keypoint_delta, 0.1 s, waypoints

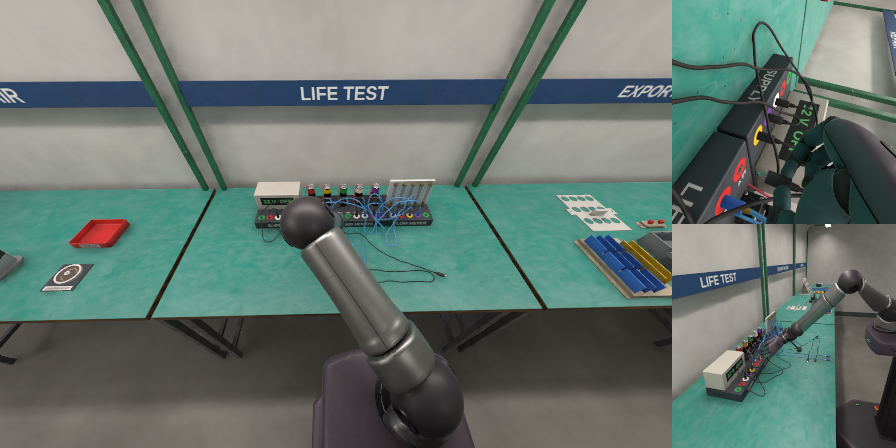R -119 682 684, 3 52 85, -100 1 2, 1, tips 18 34 106, 19 55 108, 7 45 62, -10 43 56, -22 42 51. Base. Camera 783, 0 74 67, 100 0 0

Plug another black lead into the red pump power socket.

R478519524516477510525477513t502514493i503486492m500500500r500500500l501500500 B500499500
